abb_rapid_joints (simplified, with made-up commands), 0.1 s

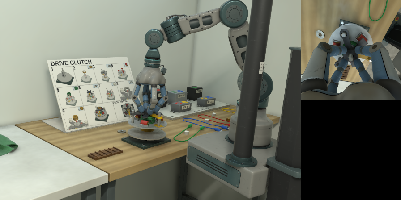R joints 47 -99 16 103 -3 61 -107, 397 183 950, -2 3 -100, -95 31 2, 33, tips 0 -28 156, 28 0 157, 0 25 157, -25 0 156. Torso joints 564. Base. Camera -763 976 1315, 80 -55 -23, -55 -83 7
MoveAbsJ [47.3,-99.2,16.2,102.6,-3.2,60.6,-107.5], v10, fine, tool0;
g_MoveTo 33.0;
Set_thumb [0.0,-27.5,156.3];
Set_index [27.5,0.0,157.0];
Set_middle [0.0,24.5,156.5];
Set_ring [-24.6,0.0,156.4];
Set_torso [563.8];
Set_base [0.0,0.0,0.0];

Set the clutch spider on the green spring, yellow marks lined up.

MoveAbsJ [47.2,-99.1,16.4,102.7,-3.1,60.2,-107.6], v10, fine, tool0;
g_MoveTo 19.7;
Set_thumb [0.0,-27.5,157.3];
Set_index [28.5,0.0,156.9];
Set_middle [0.0,23.5,156.5];
Set_ring [-23.6,0.0,156.4];
Set_base [0.1,0.0,0.0];
